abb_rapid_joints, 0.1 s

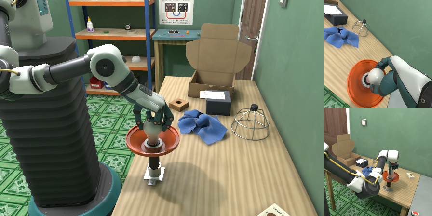R joints 13 47 93 45 -68 4, 495 -488 194, 0 0 -100, 100 -3 0, 49, tips 16 16 124, 24 80 125, 7 79 126, -10 40 61, -21 40 55. Torso joints 448. Base. Camera 496 -1055 574, 4 87 -49, 100 -6 -1
MoveAbsJ [12.9,47.1,93.4,44.6,-68.3,4.5], vmax, fine, tool0;
g_MoveTo 48.9;
Set_thumb [15.6,15.6,124.2];
Set_index [24.3,79.6,125.4];
Set_middle [6.6,79.4,125.5];
Set_ring [-10.0,39.9,61.3];
Set_little [-20.7,39.6,55.3];
Set_torso [448.3];
Set_base [0.0,0.0,0.0];

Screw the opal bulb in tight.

MoveAbsJ [14.0,39.4,95.6,22.3,-75.8,28.8], vmax, fine, tool0;
g_MoveTo 34.3;
Set_thumb [16.9,31.2,121.7];
Set_index [23.1,70.0,124.4];
Set_middle [6.4,69.8,123.5];
Set_ring [-10.0,40.9,58.3];
Set_little [-20.7,39.6,53.3];
Set_base [0.2,-0.1,0.0];
